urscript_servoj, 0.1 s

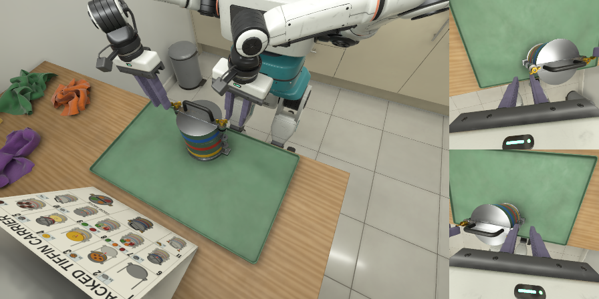R joints 119 40 -102 90 -62 91 -130, 477 -172 189, 0 15 -99, 0 -99 -15, 31. L joints 136 22 -120 95 -44 73 57, 433 59 188, 0 -14 -99, 0 -99 14, 31. Torso joints 305. Base. Camera 782 253 679, -42 -30 -85, -47 88 -7
servoj([2.0820, 0.6970, -1.7744, 1.5763, -1.0828, 1.5824, -2.2655]) # right
rq_move(193) # right
servoj([2.3732, 0.3796, -2.0961, 1.6592, -0.7624, 1.2716, 0.9944]) # left
rq_move(194) # left
set_torso([0.305])
set_base([0.000, 0.000, 0.0000])

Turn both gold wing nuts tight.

servoj([2.1085, 0.7516, -1.7781, 1.6698, -1.0755, 1.5787, -2.2284]) # right
servoj([2.3368, 0.3715, -2.1005, 1.5772, -0.7729, 1.3018, 0.9401]) # left
set_base([0.000, 0.000, 0.0001])
